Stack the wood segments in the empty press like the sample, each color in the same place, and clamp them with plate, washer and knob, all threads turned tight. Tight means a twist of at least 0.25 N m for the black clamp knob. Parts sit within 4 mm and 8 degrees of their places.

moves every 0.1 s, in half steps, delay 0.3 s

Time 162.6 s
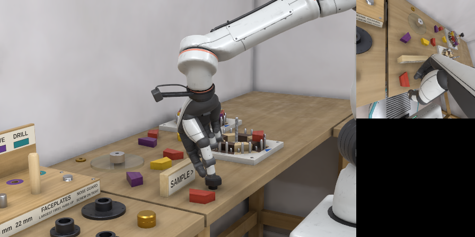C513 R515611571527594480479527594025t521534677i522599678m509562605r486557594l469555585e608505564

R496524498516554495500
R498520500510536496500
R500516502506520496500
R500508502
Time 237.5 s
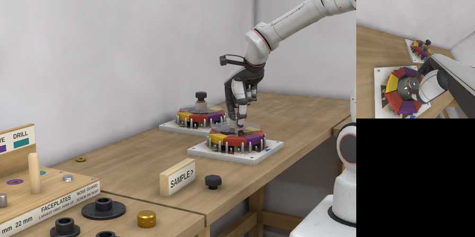C513 R546605678501600499472501596020t522538676i522595678m509564589r486561580l469560572e612505565

hold
hold
hold
Rt501515496i501485496
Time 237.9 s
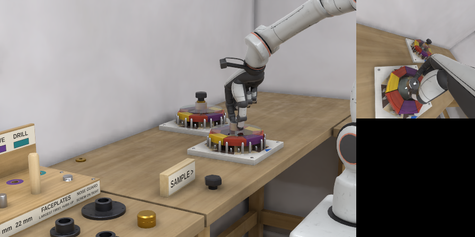C513 R546607678501600500472501596020t522538676i522595678m509564589r486561580l469560572e611505566

Rt500501500i500499500
Rt500499500i500501500
Rt501499500i501502500
R502498498t500499500i500502500
R502494500t500498500i500502500
R500486500t500492500i500508500m500499505r500499502l500499502
R500476500m500499508r500500505l501497507
R500466498t500495500i500505500m500499508r500498505l500498505
R502460498m500500509r500497509l501498507
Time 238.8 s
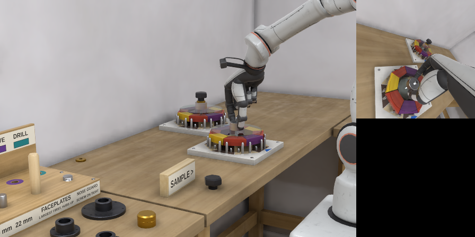C513 R546606678501600499472501596025t522535677i522599678m509564589r486561580l469560572e611505565

R502472500m500500508l500500504
Rm500499507r500499507l501500502
R500500500r500500503l501500502
Rr500500503
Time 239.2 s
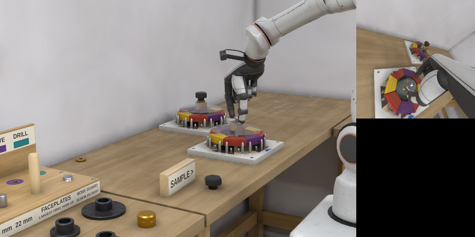C513 R546600678501600500472501596035t522528677i522605678m509563598r486559586l469557579e613505563

Rl500500502
Rl500499502
R500500500
hold
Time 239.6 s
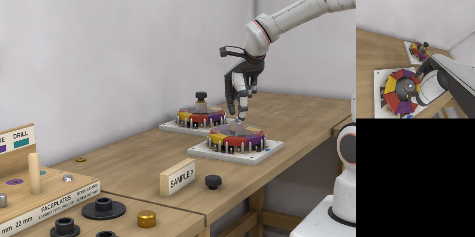C513 R546599678501600499472501596034t522528677i522605678m509562605r486557594l470557583e613505563

R500500500
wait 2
Rt499499500i499502500
Rt499490502i499513502
Rt499476502i499523502
Rt500464500i500535499
Rt501471498i501530496
Rt501479496
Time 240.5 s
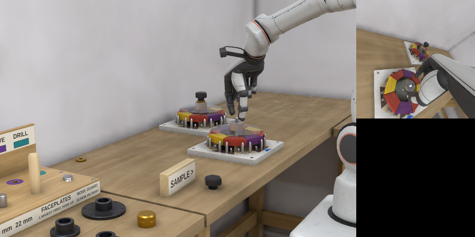C513 R546599678501600499472501596038t521526677i521609679m509562605r486557594l469556584e613505563

hold
hold
hold
hold
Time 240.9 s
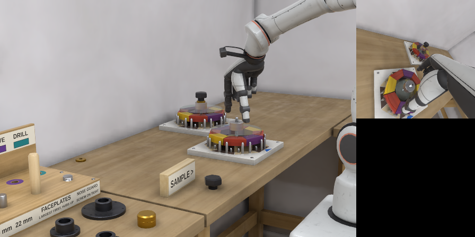C513 R546599678501600499472501596092t522489677i522644678m509562605r486557594l469556584e613505563

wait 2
R486502497t500512502i500496500
R468506494500502502500t500517502i500490500
R442512491500506504500t500517501
R415518486500508506500t500512500i500494499
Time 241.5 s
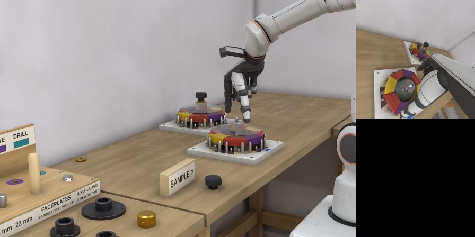C513 R546599678501600499472501596097t522484675i522643678m509562605r486557594l469556584e613505563

R395524481500510506500t499511500i499493499
R385526479498514508500t499513500i499489500
R379526478498516510500t500512500i500489500
R379526480501516512500t500510500i500489500
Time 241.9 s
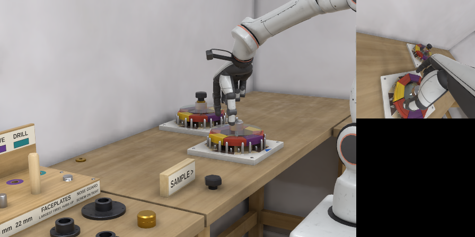C513 R533601676498600499476500597072t522503677i522633678m509562605r486557594l469556584e609506568

R381526480501516514500t500508495i500489497
R381524478501518514500t500509489i500489491
R381522478501518512500t501509484i502488482
R379524478501518512500t500504490i502489482
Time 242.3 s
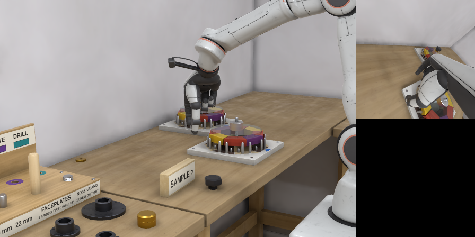C513 R507607671492600499487500599052t521518677i521620678m509562605r486557594l469556584e596508577

R381526478503518514500t501504490i501496490
R383526477503516514500t502506492i501497495
R383528477503516512500t502508493i500500501r500500499l501500500
R381530480503516512500t501511495i501494499m500500497r500500497l501500498
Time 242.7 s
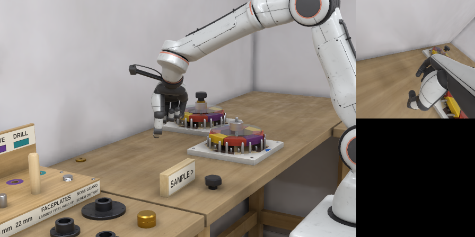C513 R479613666484599501501499600032t522529662i523602661m509562605r486557594l469556584e579514583

R381534478503514512500t500500499i500498499m500500501r499500500l501500500
R383534479502512510500t499498503i500497498m500500499r500500499
R399532481502510510500t500496501i500501499m500500502r500500502
R417528486502508508500i500501500r500500501l500500501
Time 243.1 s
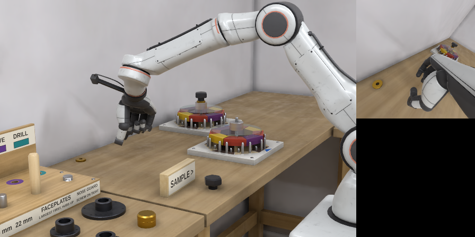C513 R453620660477597505515498599022t524537654i523600658m509562605r486557593l470556584e559526586

R444520491502504506500
R468514495
R490504498
R500500502500500502500
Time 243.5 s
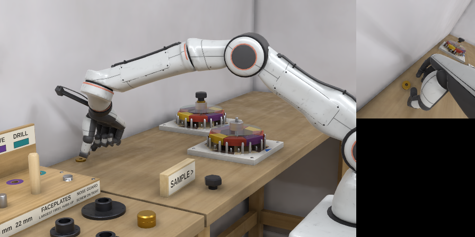C513 R430627656472596509523498597023t524535655i524598656m509562605r486557594l470556584e541545587

R502496502
hold
hold
R504502502
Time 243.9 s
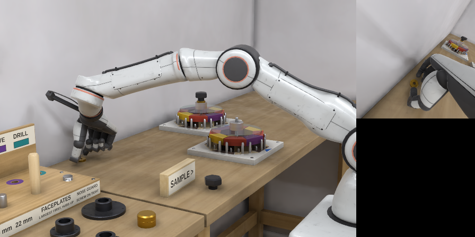C513 R425630655471595509524498597023t524535654i524598656m509562605r486557594l470556585e538550587

R506506502500500502500
R506508502
R504508502
R502510500
R502510500
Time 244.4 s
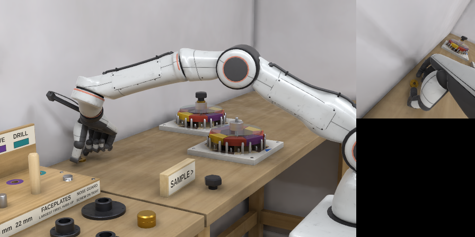C513 R425631655471595509524498597023t524535654i524598656m509562605r486557594l470556585e538550587

R502498500t500499501
hold
hold
hold
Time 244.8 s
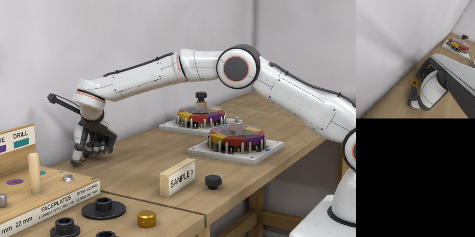C513 R426632656470595509524498597023t524536654i524598656m509562605r486557594l470556585e538550587

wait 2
R502498500t500503501i500497500
R502496500t500505500i500495500
hold
Rt500503500i500495500
Rt500502500i500495500
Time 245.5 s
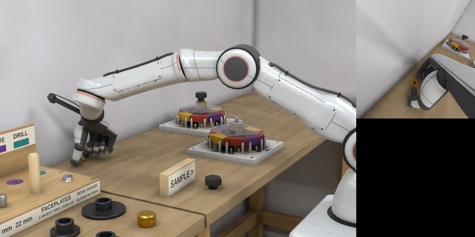C513 R426632655470595509524498597022t524536655i524597656m509562605r486557594l470556585e538550587

hold
Rt500502500i500495500
Rt500503500i500495500
Ri500495500
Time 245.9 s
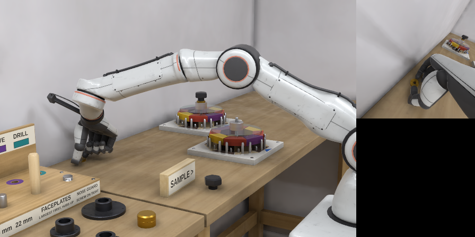C513 R425632655471595509524498597014t524541655i524591657m509562605r486557594l470556585e538550587

Rt500499500i500499500
Rt501505497i501494497m500500498r500500498l501500498
Rt501512495i502489494m500499495r500500496l501500496
Rt502517493i503485492r500500496
Rm500500495r500500496l501501496
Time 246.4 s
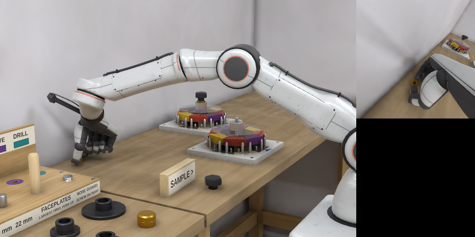C513 R425632655470595509524498597011t524542655i525587657m509562605r486557594l470556585e538550587

Rt502518493i503483492m500500495r500500496l501501496
Rt501514495i502487494r500500496
R504496500t501509497i502491497m500500496r500501496l500501497
Rm500500496r500501496l500501497
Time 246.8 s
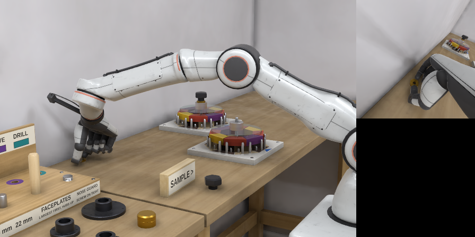C513 R425632655470595509524498597011t524542655i525587657m509561599r486557589l470556580e538550587

R504498502i502492496m500500496r500501496l500501497
Ri501492496m500501496r500501496l500501497
hold
Rm500502498r499502498l500501498
